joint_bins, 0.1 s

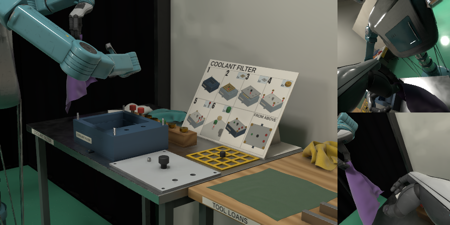R joints 41 45 -53 87 125 -41 -5, 471 -105 215, -33 84 -43, 93 38 4, 43, tips 16 19 124, 21 76 125, 4 78 125. L joints 81 13 -59 66 111 -108 -80, 438 49 348, -7 -6 -100, 77 64 -9, 0, tips 16 -41 123, 21 -55 125, 4 -56 124. Torso joints 417. Base. Camera -447 -1663 511, 60 76 -24, 79 -62 0

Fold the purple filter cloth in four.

136 115 127 110 128 119 126 111 128 128 128 128 127 128 128 127 128 128 128 128 128 128 128 128 0 128 128 128 128 128 128 128 128 128 128 128 128 128
